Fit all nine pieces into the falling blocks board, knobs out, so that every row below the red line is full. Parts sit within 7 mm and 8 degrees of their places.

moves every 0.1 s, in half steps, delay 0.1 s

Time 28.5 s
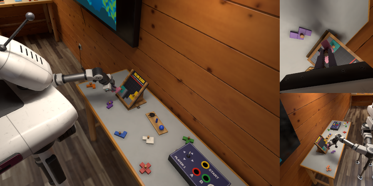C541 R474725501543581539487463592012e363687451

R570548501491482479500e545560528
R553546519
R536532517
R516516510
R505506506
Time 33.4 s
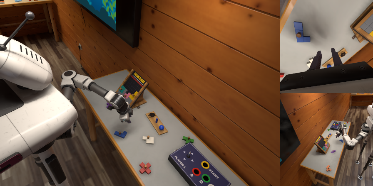C541 R504733437529593524499475597032e408682472

R539506388491516517500
R540508389491516517500
R541506388491516517500
R539506388490516516500
R539506388490516516500
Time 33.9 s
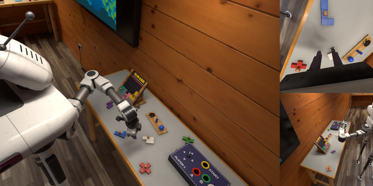C541 R513734409517597515516483597032e442679471

R539506388490516516500e619514454
R539506388488516514500
R540508389488516514500
R536514395488516514500
R532522408490514513500
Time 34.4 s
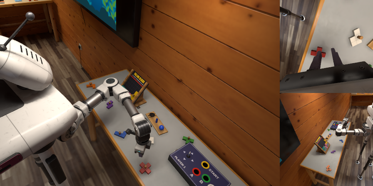C541 R523736381505600504531494595032e472681458

R521530440493510508500
R510532471
R502522493497502500500
R502510499
R500502500
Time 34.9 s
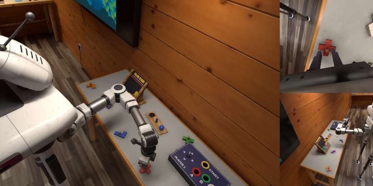C541 R526742370500600500537500593032e483685449

hold
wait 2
R504508499
R507518499
R509530498
R507536499
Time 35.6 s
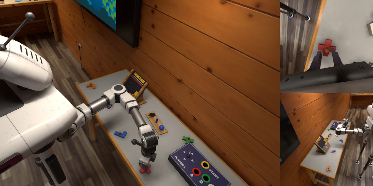C541 R527744370500600500537500593032e484686449

R504532499
R500524500
R500514500
hold
hold
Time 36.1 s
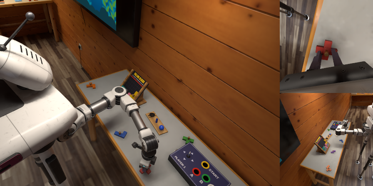C541 R528751370500600500537500593032e484689449

R500500500500500500468
hold
hold
hold
hold
hold
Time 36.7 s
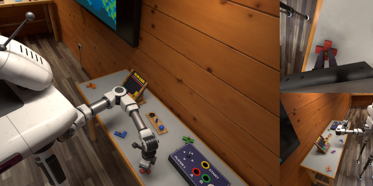C541 R528751370500600500537500593013e484689449

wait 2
R500484500
R500468503
R494440515503500498500e492474509
R489424531503500495500
R480430562507502489500
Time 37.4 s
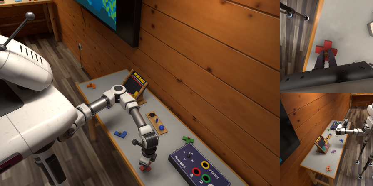C541 R527743371501600501537499593012e483687450

R471454592510504487500
R466474609513504484500
R464482613515504483500
R464484613515504483500
R464484613514504482500
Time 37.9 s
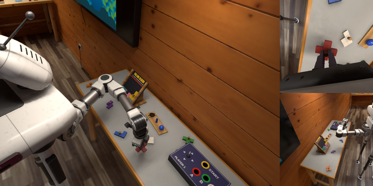C541 R520733395514598510539485591012e464679463

R464484613512502483500e369498540
R464484613513502484500e367504531
R464484613515504483500
R464484613515504483500
R464484613515502483500
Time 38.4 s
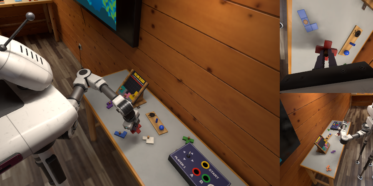C541 R511729423530593520538469587012e430678472

R464484613515502483500
R466484611515504483500
R463482611515504483500
R463482611515502483500
R463482611515502483500
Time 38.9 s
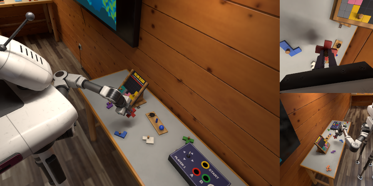C541 R502725452544585529535454581012e396682469

R464482613513502484500
R464482613513504484500
R464482613515504483500
R463482611515502483500
R464482610515502483500
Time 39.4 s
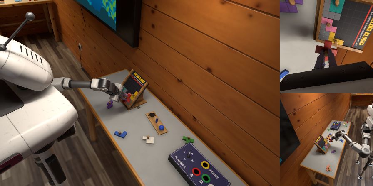C541 R494720480556574538529440574012e372690458

R472488609515502483500
R495508596512502486500
R521530578507500492500
R533536551503500498500
R530528528502500499500
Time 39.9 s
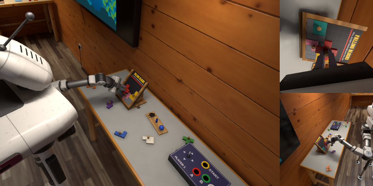C541 R492722504564563543523430568012e367698453

R517514512
R508506504
hold
hold
hold
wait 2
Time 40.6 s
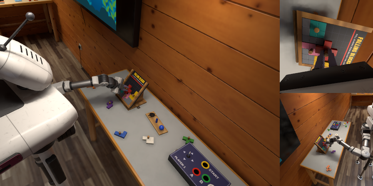C541 R495725506564563543523430568012e371701456

R503504500
R503506500501502502500
R504508502
R504504502
R505504503
R507506505
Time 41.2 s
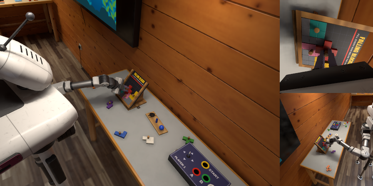C541 R496726506564563543524430567012e371701456

R509510505
R509512505
R507510505
R504508505
hold
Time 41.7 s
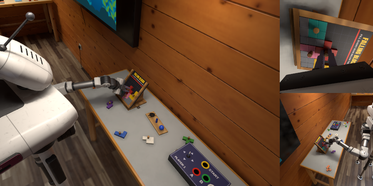C541 R498729508564563543524430567012e373702457

hold
hold
R500500500500500500510
R500500500500500500508
hold
hold
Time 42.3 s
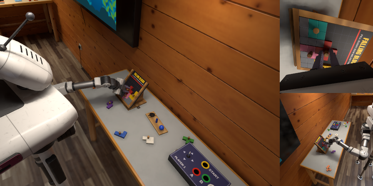C541 R498729508564563543524430567022e373702457

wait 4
R491492495
R479482486501502502500
R458468472502504509500
R441464465501510517512
R437478463499518531500
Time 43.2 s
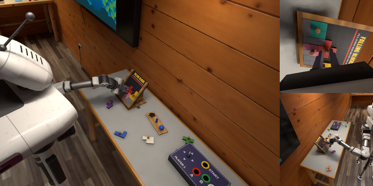C541 R494726505564564543526430566020e370699455

R442502469499524541500
R450518476499528547500
R454524480496530547500
R458526482495532545500
R458526482494534543500
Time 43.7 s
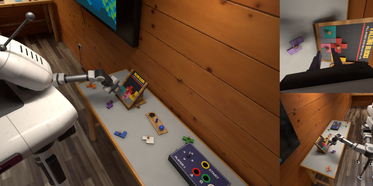C541 R480726498547583531560444558032e366682453

R458526482491536543500
R458524482489536541500
R458524482487536538500
R459526481486536537500
R458532482485536535500
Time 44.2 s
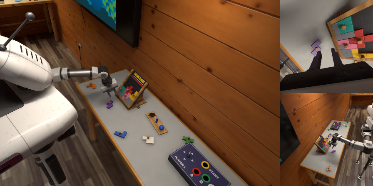C541 R469732494521597514590475537032e371672456

R462540484484534531500
R473540488487524523500
R485534494493512513500
R495522497
R500510500
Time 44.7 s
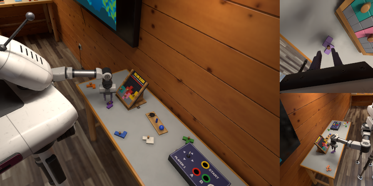C541 R461741490500600500599500515032e376671459

R501502502500500500500
hold
R500500500
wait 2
R508508501
R517516502
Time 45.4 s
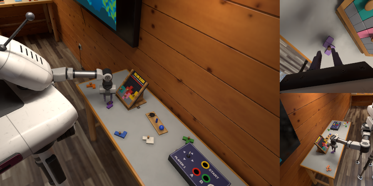C541 R461742490500600500599500515032e377672459

R515528503
R508536501
R503536500
R500528500502502499500e496522501
R500516500
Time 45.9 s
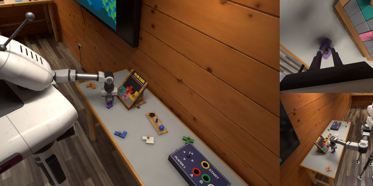C541 R463749490500600500599501515032e379675461

hold
hold
R500498500500500500468
hold
hold
hold
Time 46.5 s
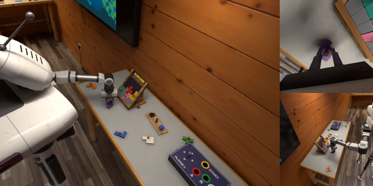C541 R464751490500600500599500514032e379678461

hold
hold
hold
hold
R500486500
R501468502500498500500
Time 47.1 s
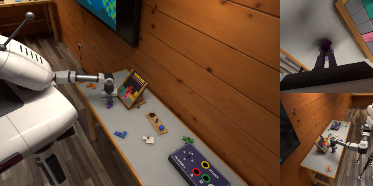C541 R463751490500600500599500514012e379677461

R506438508504486492500
R512418516509472483500
R521418524513458474500
R526434530514448466500
R530452535512444460500
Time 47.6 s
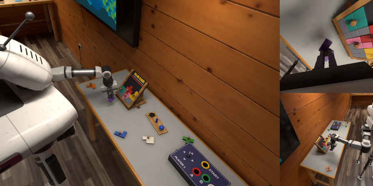C541 R467734494512599508593486535012e375672459

R529460536509444457500
R529464536508444455500
R529466533504444453500
R529464533502448450500
R527464534497450448500
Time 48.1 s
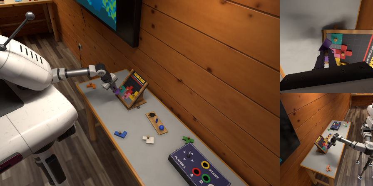C541 R474724503539588527554454571012e368676454

R530466535495452445500
R535472538492454445500
R546492542491464453500
R554512546491474463500
R548524538495486478500
